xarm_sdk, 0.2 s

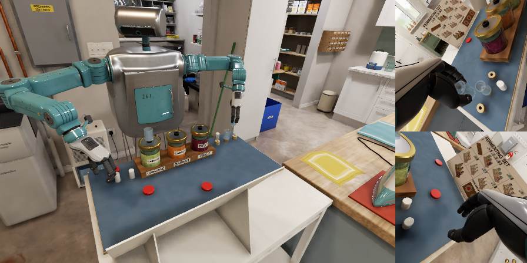R 501 -320 1024, 0 0 -100, 83 56 0, 46, tips 16 16 125, 21 77 126, 4 78 125. L 384 320 1040, 0 -1 -100, -84 55 0, 26, tips 15 -26 124, 22 -67 125, 4 -68 125. Base. Camera 1086 -331 1480, -74 46 -49, 51 86 4
right.set_servo_cartesian([501.3, -320.1, 1024.5, -179.9, 0.1, 124.1])
right.set_gripper_position(406)
right.move_thumb(15.5, 16.5, 124.7)
right.move_index(21.1, 77.2, 125.6)
right.move_middle(4.5, 77.6, 125.3)
left.set_servo_cartesian([383.7, 319.9, 1040.1, -179.8, -0.2, -123.2])
left.set_gripper_position(232)
left.move_thumb(15.3, -26.2, 124.1)
left.move_index(21.7, -67.3, 125.3)
left.move_middle(3.5, -67.5, 124.7)
base.move(0.0, 0.0, 0.0)

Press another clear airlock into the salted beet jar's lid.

right.set_servo_cartesian([501.2, -320.1, 1024.2, -179.9, 0.1, 124.1])
right.move_thumb(15.5, 16.7, 124.7)
right.move_index(21.0, 76.5, 125.5)
right.move_middle(4.0, 77.2, 125.2)
left.set_servo_cartesian([385.6, 297.1, 1058.4, -180.1, -0.3, -122.7])
left.set_gripper_position(100)
left.move_thumb(16.6, -42.5, 119.4)
left.move_index(20.9, -55.7, 122.2)
left.move_middle(3.9, -61.8, 123.0)
